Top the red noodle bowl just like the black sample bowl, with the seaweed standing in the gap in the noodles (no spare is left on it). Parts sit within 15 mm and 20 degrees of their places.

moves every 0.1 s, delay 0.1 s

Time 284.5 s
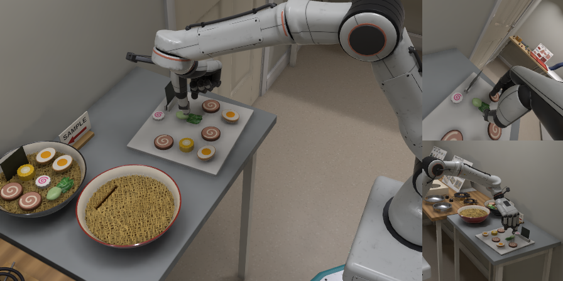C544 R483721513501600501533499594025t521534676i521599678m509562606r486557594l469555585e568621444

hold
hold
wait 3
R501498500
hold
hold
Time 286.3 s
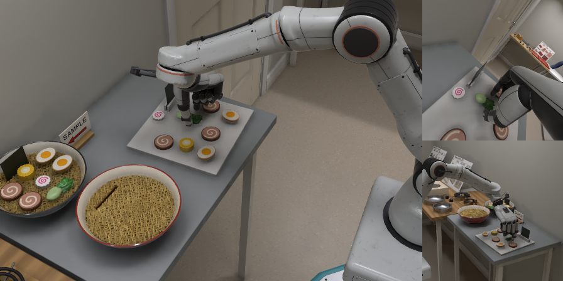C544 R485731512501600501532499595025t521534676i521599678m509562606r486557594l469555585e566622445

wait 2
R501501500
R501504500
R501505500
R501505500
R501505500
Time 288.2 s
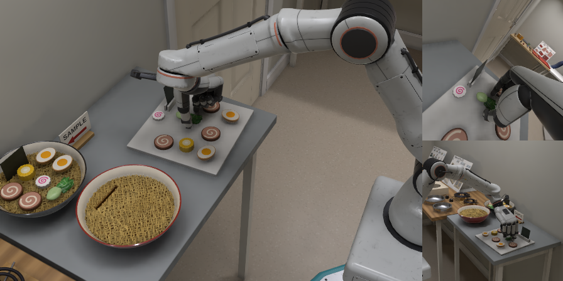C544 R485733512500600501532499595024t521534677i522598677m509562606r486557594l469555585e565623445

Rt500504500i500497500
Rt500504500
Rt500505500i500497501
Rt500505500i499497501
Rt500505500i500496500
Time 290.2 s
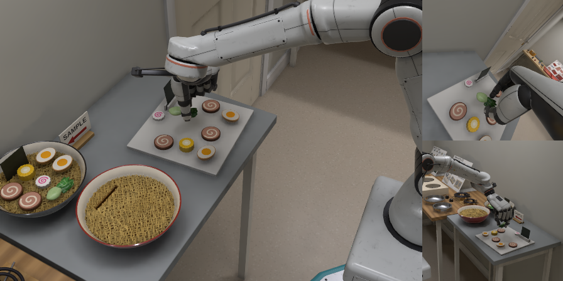C544 R482715496500600502501498600013t521543677i522591678m509563590r486559581l469559573e579613436

R493495452499482500500
R493497451499482500500
R492499452499482501500
R492499452499482501500
R493499452498482500500
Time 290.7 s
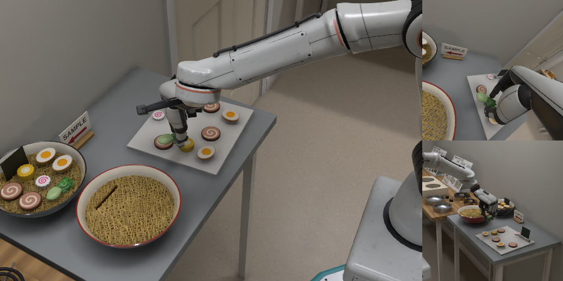C544 R476713470500600503467498594014t521543677i522591678m510564589r486560580l469559573e587609428

R493499452498482500500
R493500453499482500500
R492499452499482500500
R492499452498482500500
R493500454498482501500
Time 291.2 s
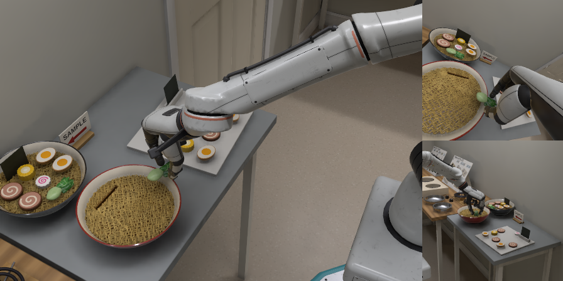C544 R472713443500600503437498578014t521543677i522591678m510564589r486560580l469559573e592607424

R494500459499484501500
R495499467499488500500
R496499478498491500500
R498499488498495501500
hold
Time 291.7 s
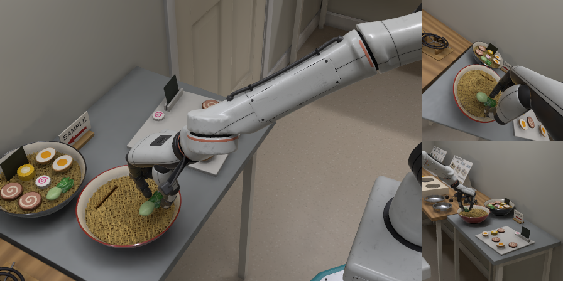C544 R468713423500600502419499558014t521543677i522591678m510564589r486560580l469559573e592607421

hold
R501499501499500500500
R501499501
hold
R501502501
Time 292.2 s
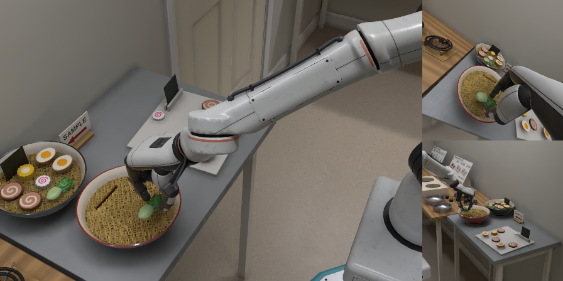C544 R467713422499600501418499557014t521543677i522591678m510564589r486560580l469559573e592607421

R501507502500502500500
R502512502
R502515502500502500500
R501514501
R501512501
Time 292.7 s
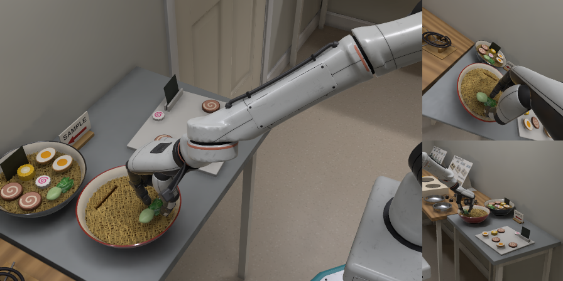C544 R468718422499600501419499559014t521543677i522591678m510564589r486560580l469559573e590608421

R501507501
R502503501
R502501501
hold
hold
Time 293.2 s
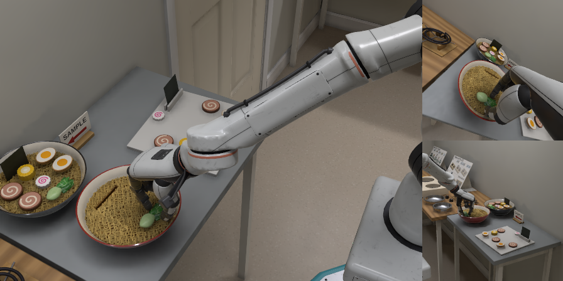C544 R468721422499600501419499559014t521543676i522591678m510564589r486560580l469559573e588608420

Rt501504499i501495499
R501500501t500499500i500499500
Ri500501500
Rt500499500i500502500
Rt500498500i500502500
Rt500497500i500502500
Ri500502500
R502497500t500490500i500508499m500497504r500500504l501498503
R502493501t500487500i499511499m500497510r500498505l500498504
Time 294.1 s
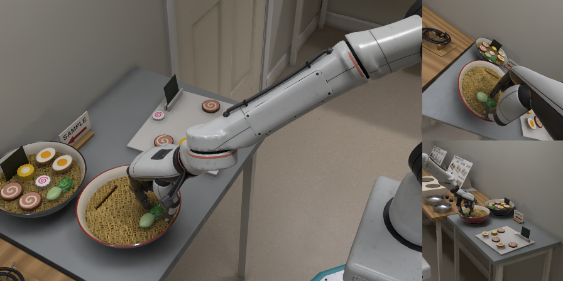C544 R467721422499600501419499559019t521540676i522595679m510564589r486560580l469559573e588608420

R502487504500502501500t500491500i499507499m500497511r500496506l501497508
R503484510500504500500i500501500m499500509r500498508l500499505
R506486524500508500500m499501506l500500504
R508489538500512500500t500501500m500501503r500501505l501500502
R511493546500514500500t500502500m500501502r500500503l501500502
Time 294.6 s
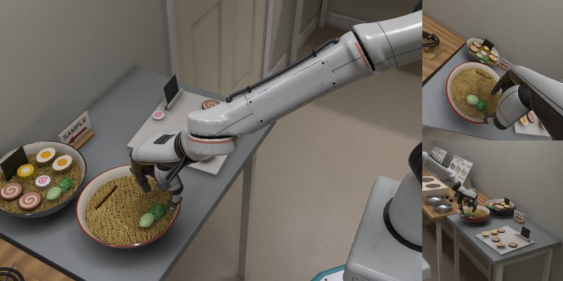C544 R469715430499600501425499567032t521528676i522603678m509561603r486557591l469557581e591607422

R511495549500515500500l501500502
R511497551500516500500m500500501l500500502
R511498551501516500500m500500501r500500501l500499502
R511500550501515500500
R511501551501516499500
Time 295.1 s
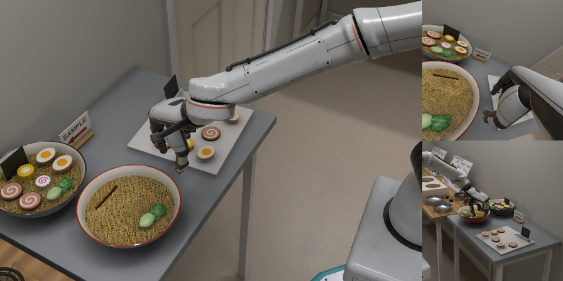C544 R475713456499600500447499585031t521530676i522603678m509561605r486557594l469556584e592607426

R511504552501516499500
R511508550501515500500
R510515542502514500500
R507521533502513500500
R504520519501509500500
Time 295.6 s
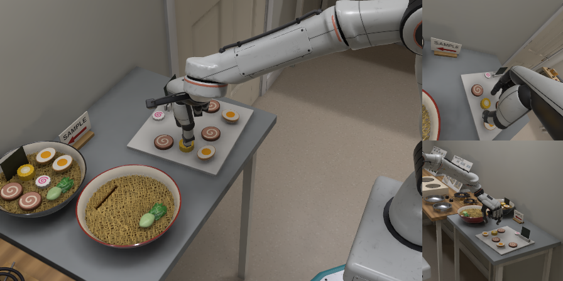C544 R481719482500600500473500596031t521530676i522603678m509562605r486557594l469555585e587609431

R502515508501506500500
R501508502
hold
hold
hold
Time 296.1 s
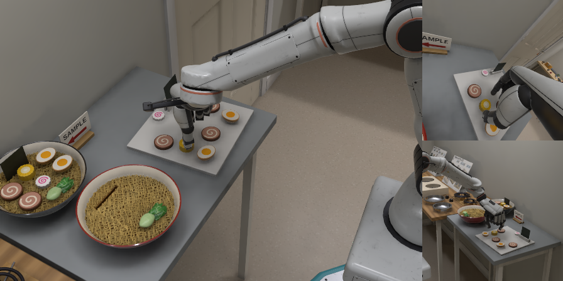C544 R481725486500600501481499598031t521530676i522603678m509562605r486557594l469555585e582611433

R502503500
R502507501
R502510502
R501512501
R501512500
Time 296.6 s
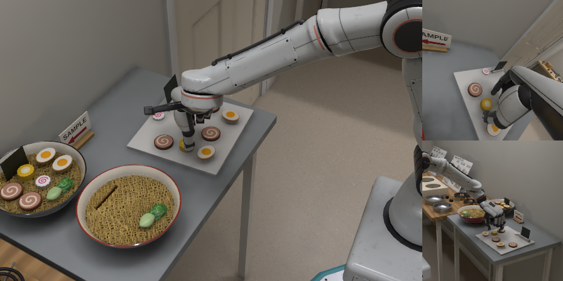C544 R481728486500600501481499598031t521530676i522603678m509562605r486557594l469555585e581612433

R501509500
R501505500
R501502500
hold
hold
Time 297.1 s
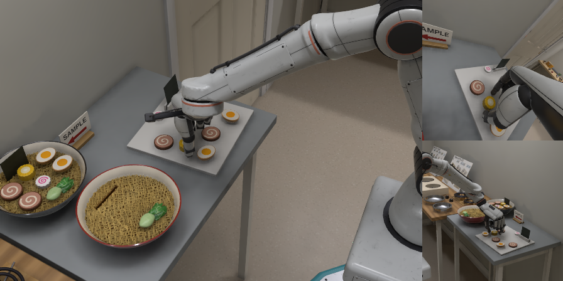C544 R481732486500600501481499598031t521530676i522603678m509562605r486557594l469555585e578613434

hold
Rt500504500i500496500
hold
Rt500504500i500496500
Rt500503500i500496500
Rt500503500i500496500
Rt500503500i500496500
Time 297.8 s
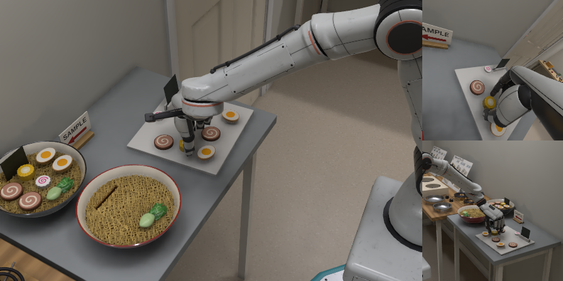C544 R481732486500600501481499598023t522535676i522598678m509562605r486557594l469555585e578613434

Rt499504500i499496500
Ri499496500
Rt500502499i500498499r500500499l501500499
Rt501505498i501494498m500500496r500501496l501501497
R501497500t501506498i501493498r500500496l501501496
R501494500m500500495r500500496l501501496
R501489500m500500495r500500496l501501496
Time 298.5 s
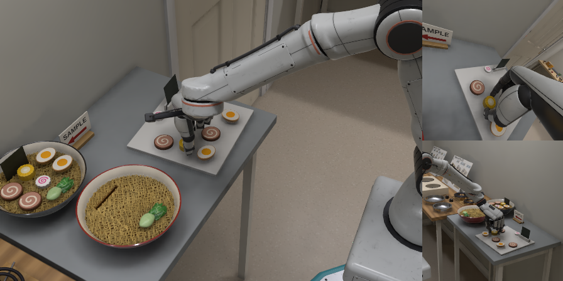C544 R481732486500600501481499598019t521538676i522594678m509562602r486557591l470556582e578613434

R501483500500498500500r500500496
R498477496500493500500m500500496r500501496l500501497
R494471489500489500500m500500496r500501496l500500497
R488471480500486500500m500500496r500501496l500501497
R482475472500483500500m500500496r499501496l500501497
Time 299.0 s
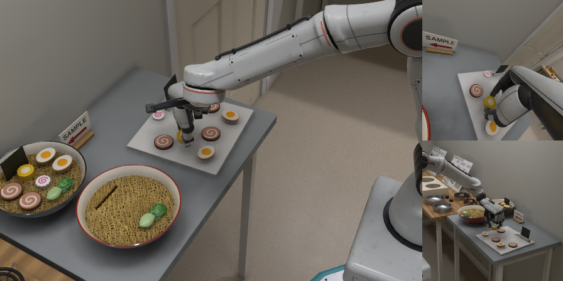C544 R480722484500600501472499596019t521538676i522595678m509562595r486558585l470558576e584610432

R479481466500483500500m500501496l500501497
R477486463500483500500r499502498l500501498
R476491462499482500500m500502498
R476496462499483500500
R476497463499483501500r500502499
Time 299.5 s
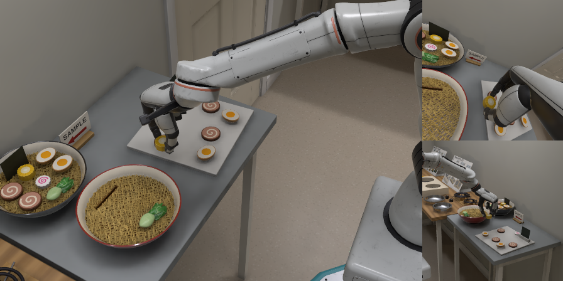C544 R467713465500600502442499582020t522538676i522594677m509563590r486559580l469559573e586609429

R476498462499482501500
R476499463499483501500
R476499462499483501500
R477499464499483501500
R479499468499485501500
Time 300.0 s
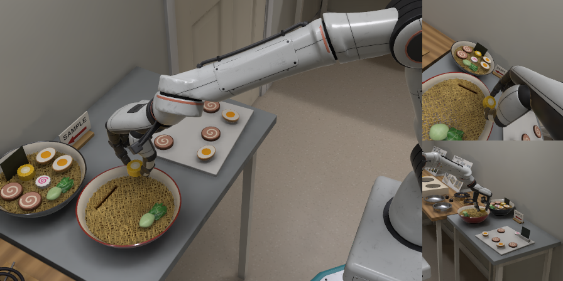C544 R453712444500600502419499558020t522538676i522594677m509564589r486561579l469559572e580611426

R483499474498488501500
R490499483498492501500
R495499491499496501500
R499499497499498502500
hold
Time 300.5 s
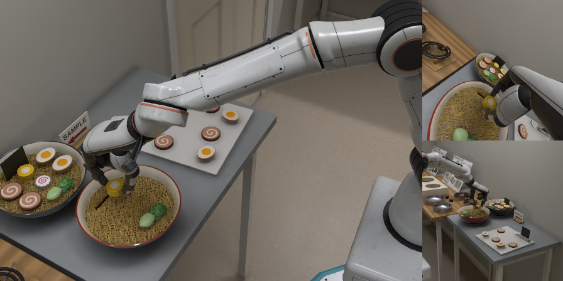C544 R444712432500600501409499541020t522538676i522594677m509564589r486561579l469559572e575614424

hold
hold
R501504500
R502510500
R502514500
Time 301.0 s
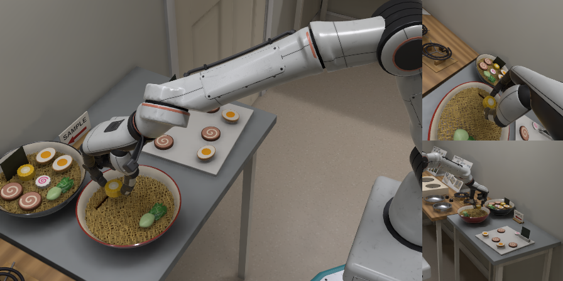C544 R444713432499600501409498540020t522538676i522594677m509564589r486561579l469559572e575614424

R502514501
R502512501
R502509500
R501504500
R502502501
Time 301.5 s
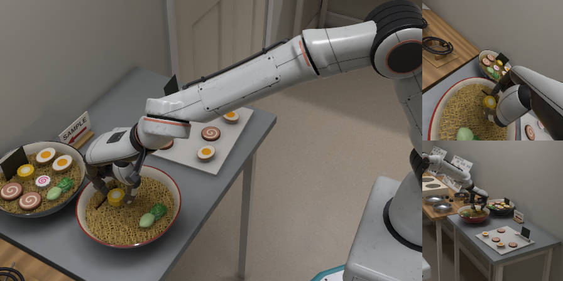C544 R444720432499600501409499540020t522538676i522594677m509564589r486561579l469559572e573615424

R502500501
hold
hold
Rt500504499i501495499
R501498500t500501500i500498500
Rt500499500i500501500
Rt500499500i500501500
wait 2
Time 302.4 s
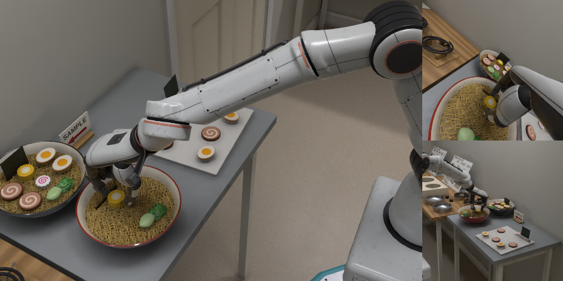C544 R444721432499600501409498541023t521536676i521596678m509564589r486561579l469559572e573615424

R502495501
R502492501
R501487501
R501484501
R501481500
R502481500
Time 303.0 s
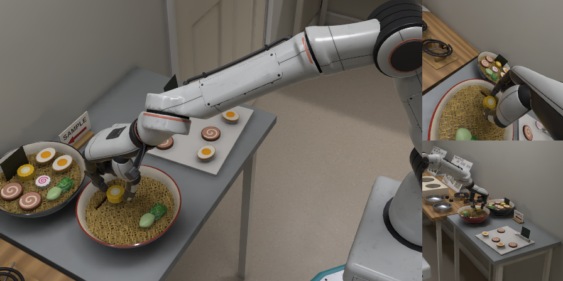C544 R444716432498600501409498540023t521536676i522596678m509564589r486561579l469559572e574614424

R502484500r501500500l499500500
R502490501
R501495501
Rr499500500l501500500
hold
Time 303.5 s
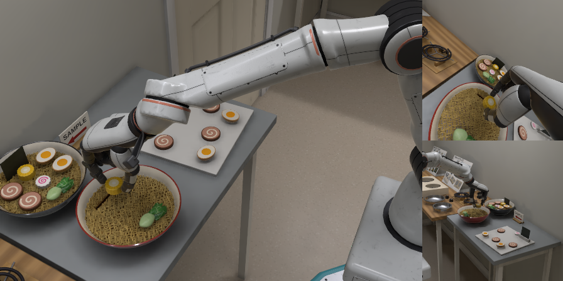C544 R444710432498600501409498540023t521536676i522596678m509564589r487561579l468559572e576613424

hold
Rt500499500i500503500
Rt500488503i499515503m500499502r500500501
Rt500474504i499531503m500499507r500498503l501499502
Rt500459501i500543499m499501510r500498506l500499502
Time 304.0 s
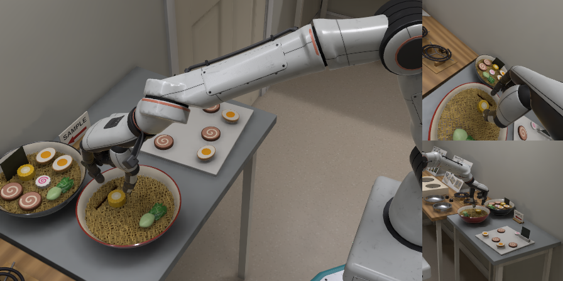C544 R444710432499600501409498540036t521528678i521607680m509563590r486561580l468559572e576613424

Rt500462496m499500509r500497510l502496507
Rt500475496i501518496m500500508l501498506
Rm500498506r500500505
Rr500500503l500500502
Rm500499502r500500503l500500502
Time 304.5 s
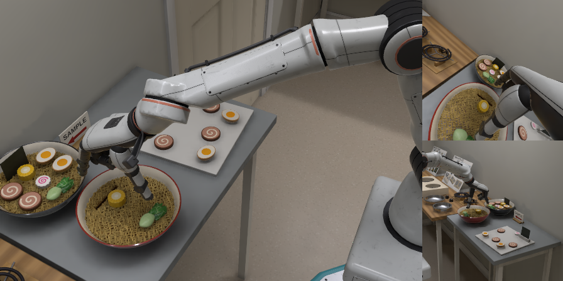C544 R444710432499600501409498540100t521484675i521648676m509562604r486558591l469556580e576613424

Rl500500502
Rt500507502i500492502l501500504
R502498505t500512502i500486502l501499503
R503499510500498500500t500514501i500484501
R505499518500496500500i500489499
